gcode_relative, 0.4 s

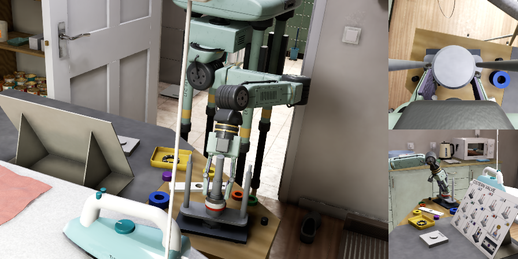R 742 326 110, 44 15 -88, 32 -95 0, 44. Camera 1670 732 760, -80 -42 -43, -50 86 8

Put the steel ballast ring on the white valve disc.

G91 G1 X0.7 Y0.3 Z0.0 A0.1 B-0.2 C0.0 S54.8
